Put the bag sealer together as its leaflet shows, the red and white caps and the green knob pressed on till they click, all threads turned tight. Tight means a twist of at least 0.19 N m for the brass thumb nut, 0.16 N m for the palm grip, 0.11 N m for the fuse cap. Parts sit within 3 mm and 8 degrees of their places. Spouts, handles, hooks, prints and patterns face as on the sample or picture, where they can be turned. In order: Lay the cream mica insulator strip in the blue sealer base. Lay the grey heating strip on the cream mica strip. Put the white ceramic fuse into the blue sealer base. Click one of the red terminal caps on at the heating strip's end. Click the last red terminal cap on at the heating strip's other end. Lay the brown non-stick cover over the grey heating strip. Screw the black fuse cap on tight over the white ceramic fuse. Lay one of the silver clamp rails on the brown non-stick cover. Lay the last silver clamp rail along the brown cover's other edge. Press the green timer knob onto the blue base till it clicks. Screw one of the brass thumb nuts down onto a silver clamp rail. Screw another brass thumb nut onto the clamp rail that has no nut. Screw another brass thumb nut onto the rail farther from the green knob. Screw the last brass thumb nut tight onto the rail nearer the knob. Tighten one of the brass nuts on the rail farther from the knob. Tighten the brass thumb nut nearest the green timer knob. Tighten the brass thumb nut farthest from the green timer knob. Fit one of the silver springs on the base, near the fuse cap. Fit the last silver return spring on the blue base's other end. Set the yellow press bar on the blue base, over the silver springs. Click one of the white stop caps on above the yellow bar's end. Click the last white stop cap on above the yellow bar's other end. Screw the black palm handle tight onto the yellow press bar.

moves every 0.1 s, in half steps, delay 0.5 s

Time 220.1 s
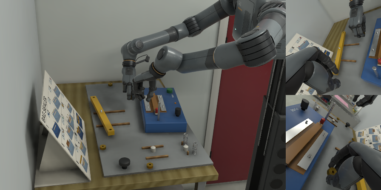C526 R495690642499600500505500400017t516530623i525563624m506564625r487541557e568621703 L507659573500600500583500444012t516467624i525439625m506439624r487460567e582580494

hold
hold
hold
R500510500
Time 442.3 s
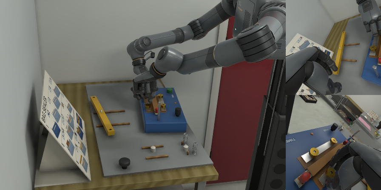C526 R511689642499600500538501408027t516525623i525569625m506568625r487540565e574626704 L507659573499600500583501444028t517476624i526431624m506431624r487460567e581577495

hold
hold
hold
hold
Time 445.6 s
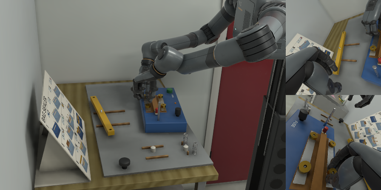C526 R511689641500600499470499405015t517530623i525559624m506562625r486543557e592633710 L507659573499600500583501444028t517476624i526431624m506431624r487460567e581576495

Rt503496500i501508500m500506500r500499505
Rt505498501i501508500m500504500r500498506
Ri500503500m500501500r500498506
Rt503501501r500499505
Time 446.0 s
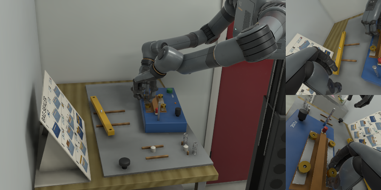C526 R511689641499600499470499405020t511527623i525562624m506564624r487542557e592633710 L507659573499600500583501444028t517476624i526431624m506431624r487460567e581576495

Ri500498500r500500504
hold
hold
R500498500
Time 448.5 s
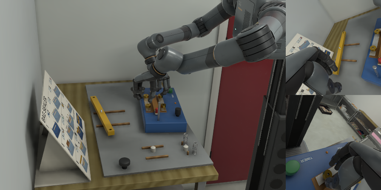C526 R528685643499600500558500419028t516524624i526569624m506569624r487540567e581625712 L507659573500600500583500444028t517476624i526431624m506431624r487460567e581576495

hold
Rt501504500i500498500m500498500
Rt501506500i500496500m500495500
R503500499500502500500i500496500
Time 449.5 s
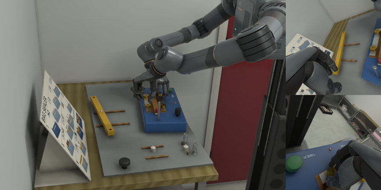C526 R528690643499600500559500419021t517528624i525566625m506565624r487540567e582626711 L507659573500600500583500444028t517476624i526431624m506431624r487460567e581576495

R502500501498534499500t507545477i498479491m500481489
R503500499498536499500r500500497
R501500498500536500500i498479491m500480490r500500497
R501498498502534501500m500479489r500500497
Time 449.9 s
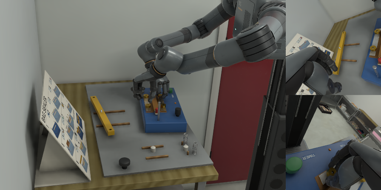C526 R528689643499600500557500418019t516528624i525563625m506562625r487540567e582626711 L507659573500600500583501444028t517476624i526431624m506431624r487460567e581576495

R501498498499534502500t512542477r500500497
R501500498499536502500
R499498497500536500500t513543477r500501497
R499498497500536500500
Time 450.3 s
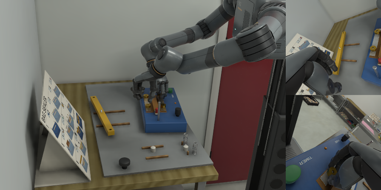C526 R528690643500600499536500407014t512532623i525562624m506562624r487540564e588627714 L507659573500600500583500444028t517476624i526431624m506431624r487460567e581576495

R499498497500536500500
R501498498500534500500t515543477r500501498
R499498497499534502500
R498498499499534502500
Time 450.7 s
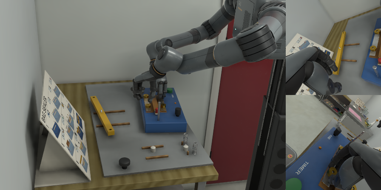C526 R528690643499600500510500401014t511532623i525562624m506562624r487540560e595629717 L507659573500600500583500444028t517476624i526431624m506431624r487460567e581576495

R501498498500528500500
R501498498502518501500
R499498497502514501500
R499498497500514500500t517543477r500501500
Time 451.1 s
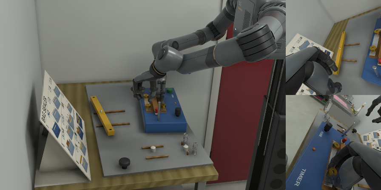C526 R528690643500600500484500401014t511532623i525562624m506562624r487541558e602630717 L507659573500600500583500444028t517476624i526431624m506431624r487460567e581576495

R501498498500514500500
R503498499500512500500i498479491m500482490
hold
hold
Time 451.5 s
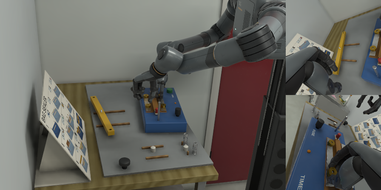C526 R528690643499600500465500406014t511532623i525562624m506562624r487542556e608633716 L507659573500600500583500444028t517476624i526431624m506431624r487460567e581576495

hold
hold
R501492498t504523491i499489496m500490495
R502486496500500500500t499500500i500499500m500499500
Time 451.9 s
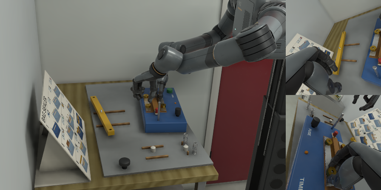C526 R528689643499600500457499409013t514531623i525563624m506560624r486543556e610633716 L507659573500600500583500444028t517476624i526431624m506431624r487460567e581576495

R502486496500496500500t499499500i500501500m500501500
R502486496499488502500t500499500i500501500e490496502
R503492499499452502500t500499499i500502499m500502499e456482511
R502500501500414500500t500499499i500503500m500502499e415468512
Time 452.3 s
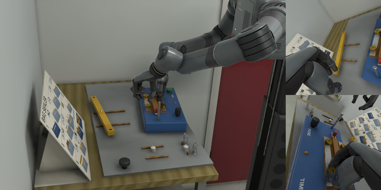C526 R528689643499600500457499410013t520532624i525562624m506560624r486543556e610633716 L507659573500600500583500444028t517476624i526431624m506431624r487460567e581577495

R497502503501396498500t499494499i501506500m500506500r500499504
R494502504501396498500t499496500i500504501m500505501r500499505
R497500501500412500500t498497500i500502500m500504501r500499505
R502500501500434500500t498500500r500499505
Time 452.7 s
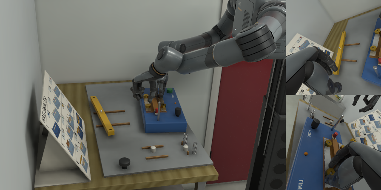C526 R528688642499600499461499408018t519528624i525563624m506562624r486543556e609633716 L507659573500600500583500444028t517476624i526431624m506431624r487460567e581576495

R504506502501462498500r500499505
R504512502r500499504
hold
R499504502r500500501
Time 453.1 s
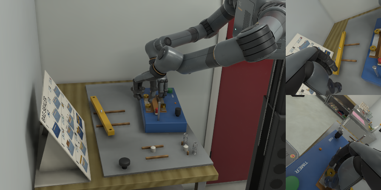C526 R528688643499600500530500405026t519525623i525569624m506567624r487542559e589626716 L507659573500600500583500444028t517476624i526431624m506431624r487460567e581577495

Rr500500501
hold
Rt500502500i500499500m500498500
Rt500504500i500497500m500496500
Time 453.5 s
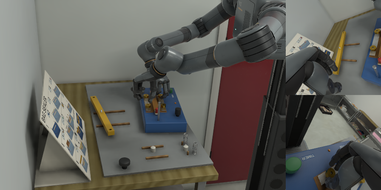C526 R528689643499600500559500419027t517524623i525568624m506568624r487541565e581625712 L507659572499600500583501444028t517476624i526431624m506431624r487460567e581577495

Rm500496500
R500500500500502500500t500504500i500497500m500495500
Rt500498500i500497500m500495500
Rt500498500i500497500m500495500
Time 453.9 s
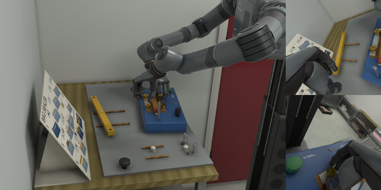C526 R528690643499600500559500419027t517525623i525568624m506568624r487540567e581625712 L507659573500600500583500444028t517476624i526431624m506431624r487460567e581577495

R501500498500504500500i500497500m500501500
R500500500500516500500i500496500
R499500502500528500500m500502500
R499500502500534500500t501508499m500496499
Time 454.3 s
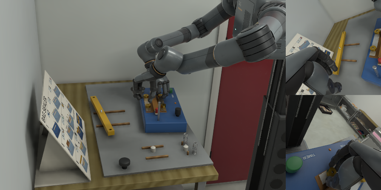C526 R528690643499600500558500418020t517527623i525565624m506563624r487540567e581625712 L507659573500600500583500444028t517476624i526431624m506431624r487460567e581577495

R499500502500536500500t502521494i499492497m500489496r500500497
R500500500500536500500t502522493i499491496m500488495
R500500500499534502500t503522493i499489496m500488495r500500497
R498498499499534502500t504526490i499488495m500486493r500500497
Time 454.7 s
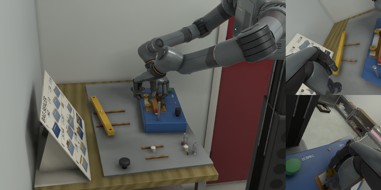C526 R528689642499600500553500415021t517525623i525562624m506563625r487540567e582626712 L507659573500600500583501444028t517476624i526431624m506431624r487460567e581577495

R498498499500534500500t506530488i499486495m500484492r500500497
R498498499500534500500t507533486i499484494m500482491r500500497
R496498498499536502500t509536483i499482493m500480490r500500497
R496498500499536502500t511538481i499482492m500479489
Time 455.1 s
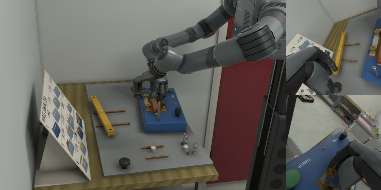C526 R528690643500600500529500404016t516529623i525561624m506562624r487541565e589627715 L507659573500600500583500444028t517476624i526431624m506431624r487460567e581577495

R496498500500536500500t513539481r500501497
R494498499502536501500t515538481m500478488e536516494
R493498501501534503500
R493498501499528502500t517539480i499485493r500501499
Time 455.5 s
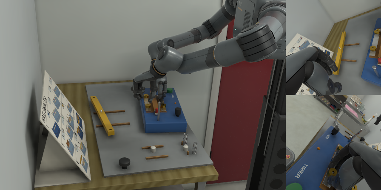C526 R529690643500600500504500400014t512530622i525559624m506562624r487541561e596628718 L507659573499600500583501444028t517476624i526431624m506431624r487460567e581577495

R493498501500520500500
R493498501502514501500
R497500501500494500500t519539480r500501499
hold
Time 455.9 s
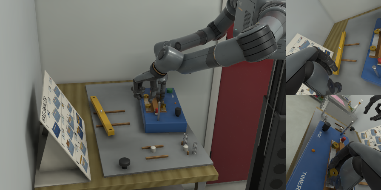C526 R529690642500600500478500402013t509531622i525558623m506562624r487541558e603630718 L507659573499600500583501444028t517476624i526431624m506431624r487460567e581577495

hold
hold
hold
R497492501502502501500t511521493i499492497m500488495
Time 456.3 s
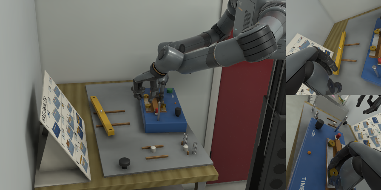C526 R529690642500600500464499407013t509531622i525558623m506562624r487542557e608632717 L507659573499600500583501444028t517476624i526431624m506431624r487460567e581577495

R494486504502500501500t499500500i500499500m500499500
R492486503501498503500t500499500i500501500m500501500
R492488503499490502500t499499499i500501499
R497494503500454500500t500499499i500500499m500502499
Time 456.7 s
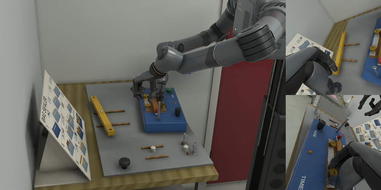C526 R529690642500600499469499405013t510531622i525558623m506562624r486543556e606631717 L507659573500600500583500444028t517476624i526431624m506431624r487460567e581577495

R501502503503414499500t500497500i500501500m500503500e418476496
R497502501501398498500t502495501i501506501m500505500r500498504
R498500499499400497500t504496501i501508501r500497506
R500498500500426500500t505498501i501509501r500498507
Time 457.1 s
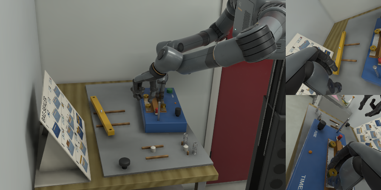C526 R528688642499600500471500404018t510528623i525561624m506563625r486543556e605631718 L507659573500600500583500444028t517476624i526431624m506431624r487460567e581577495

R503500499500456500500t504500501i500504500r500499506
R504508500501480498500i500499500r500500505
R504512502
R501510503t501500500
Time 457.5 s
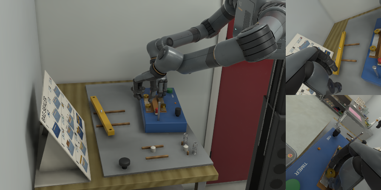C526 R528688643499600500523501403022t511527622i525564624m506566625r486543557e590627717 L507659573499600500583500444028t517476624i526431624m506431624r487460567e581577495

R500504500
hold
hold
Rt500502500i500498500m500497500
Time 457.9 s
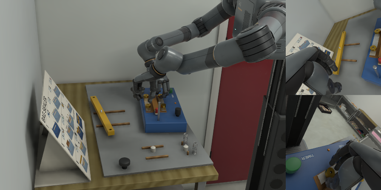C526 R528688643499600500558501419028t516525623i526571624m506568625r487540565e581625712 L507659573500600500583500444028t517476624i526431624m506431624r487460567e581577495

R503500499t500504500i500496500m500495500
R503500499498500499500t500504500i500496500m500495500
Rt500504500i500496500m500495500
Rt500499500i500496500m500495500
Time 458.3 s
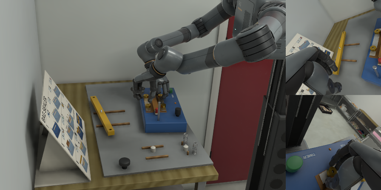C526 R528690643499600500558501419027t517525623i525569624m506568625r487540566e581625712 L507659573500600500583500444028t517476624i526431624m506431624r487460567e581577495

R500500500500504500500i500496500m500495500
R500500500500514500500t501508498i500497499m500497498
R499500502500524500500t503526492i499490497m500490495r500500498
R499500502500530500500t505541482i499483493m500484491r500500497
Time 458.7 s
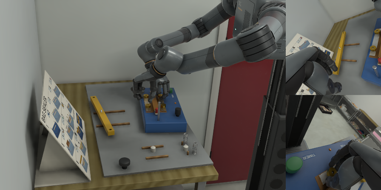C526 R528690643499600500558500419021t517527624i525565624m506564625r487540566e581625712 L507659573500600500583500444028t517476624i526431624m506431624r487460567e581577495

R500498500500532500500t507542479i498480492m500481490
R501498498500530500500t509542479i498479491m500479489r500500497
R501498498499530502500r500500497
R499498497499532502500
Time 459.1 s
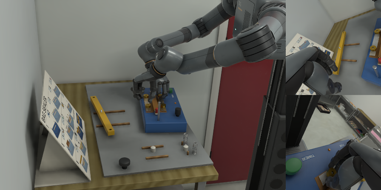C526 R528690643500600500552500415018t516527623i525562624m506561625r487540566e583626713 L507659572500600500583501444028t517476624i526431624m506431624r487460567e581577495

R498498499500532500500t513542479m500478488r500500497
R498498499500532500500
R498498499500532500500t516542478i499482492r500501497
R498498499500532500500
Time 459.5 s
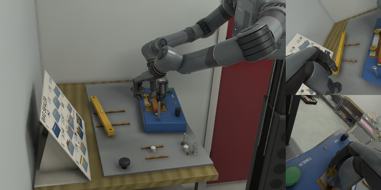C526 R528690643500600500534500406014t512531623i525561624m506561624r487540563e588626715 L507659573500600500583500444028t517476624i526431624m506431624r487460567e581577495

R496498500500530500500
R496498500501518503500t514542478m500476487r500501498
hold
R496498500500502500500
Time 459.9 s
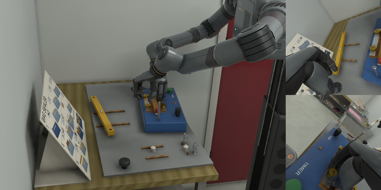C526 R528690643500600499511499401014t509530623i525559624m506562625r487540560e594627717 L507659573500600500583500444028t517476624i526431624m506431624r487460567e581577495

hold
Rt515542478r500501500
R500500500500500500500
hold
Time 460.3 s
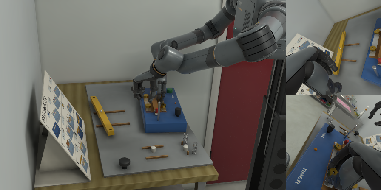C526 R529690643500600499492499400013t512531623i525559623m506562625r487542558e599628718 L507659573499600500583501444028t517476624i526431624m506431624r487460567e581577495

hold
Rt515542478
Rt513537482i499486494m500479489
R498500499t506516495i499494498m500491496
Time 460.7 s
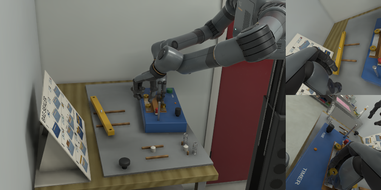C526 R529690643500600499492499400013t512531623i525559623m506562625r486543556e599628718 L507659573499600500583501444028t517476624i526431624m506431624r487460567e581577495

R496498500t499500500i500501500m500500501
R496498500502504501500t499499500m500501500
Rt499499500i500502500m500501500
Rt500499499i500502500m500502499
Rt500496499i500504500m500504499
Rt502495500i501508501m500506500r500499504
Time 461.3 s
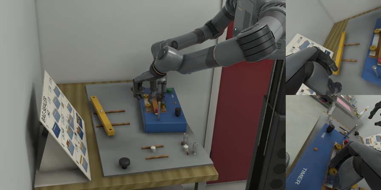C526 R529690643500600499493499400015t515530623i525559624m506563625r486543556e599628718 L507659573499600500583501444028t517476624i526431624m506431624r487460567e581577495

Rt502496501i501509501m500504500r500499505
R500500500t503499501i501506500m500501500r500499505
Ri500501500r500499505
Ri500498500r500499505
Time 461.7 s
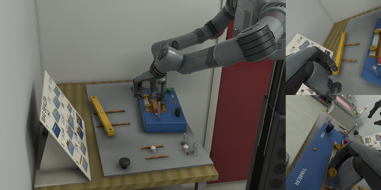C526 R528689643500600500491500400020t513527623i525562624m506565625r486543556e599628718 L507659573499600500583501444028t517476624i526431624m506431624r487460567e581577495

Rr500499504
Rt500501500
Rr500499501
R500490500
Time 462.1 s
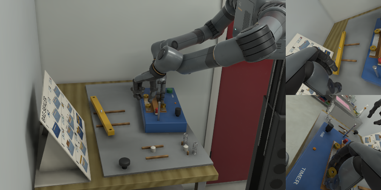C526 R528689643500600500491500400031t516523624i526571624m506569625r487542561e599628718 L507659573500600500583500444028t517476624i526431624m506431624r487460567e581577495

R501476498500498500500
R491462485500490500500
R480454467500480500500
R468466444500470500500
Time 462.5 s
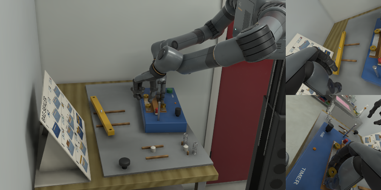C526 R528689643500600500491500400028t517524624i526569625m506569625r487541566e599628718 L507659573500600500583500444028t517476624i526431624m506431624r487460567e581577495

R456486427500462500500
R451502419500460500500
R453510419500460500500
R464514435500466500500
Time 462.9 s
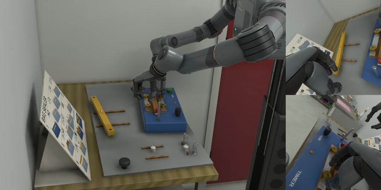C526 R527683641499600500497500400028t517525624i526569625m506569625r487540566e597627719 L507659573499600500583501444028t517476624i526431624m506431624r487460567e581577495

R476516456500476500500
R489512480500488500500
R498504495
R502500501499500502500
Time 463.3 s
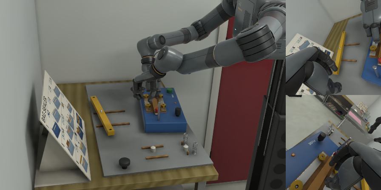C526 R517681625499600500525500403028t517525624i526569625m506569625r487540566e578627707 L507659573500600500583500444028t517476624i526431624m506431624r487460567e581577495

hold
R499500502
hold
hold
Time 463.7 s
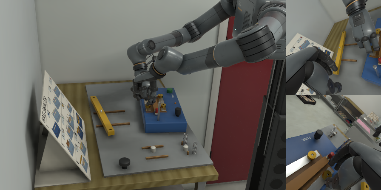C526 R512684616500600500540500408028t517525624i526569625m506569625r487540566e567626694 L507659572500600500583500444028t517476624i526431624m506431624r487460567e581577495

R497502501
hold
R500500500
hold
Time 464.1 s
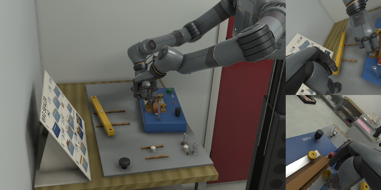C526 R513684616499600500540500408028t517525624i526569625m506569625r487540566e567626694 L507659573500600500583500444028t517476624i526431624m506431624r487460567e581577495

hold
R502510501
R502522501
R503526499
R501522498
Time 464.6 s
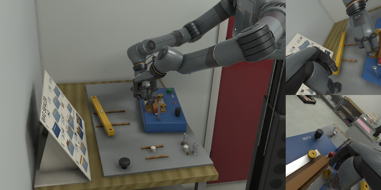C526 R512684617499600500539500408028t517525624i526569625m506569625r487540566e567626694 L507659573500600500583500444028t517476624i526431624m506431624r487460567e581577495

R500512500
hold
hold
hold
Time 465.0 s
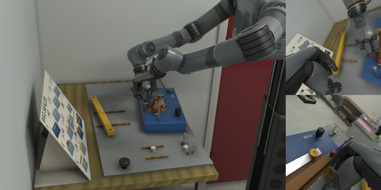C526 R512688617499600500539500408028t517525624i526569625m506569625r487540566e568627693 L507659573500600500583500444028t517476624i526431624m506431624r487460567e581577495

hold
hold
R503500499
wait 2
R500498500t500503500i500497500m500497500
R500498500500502500500t500505500i500495500m500495500
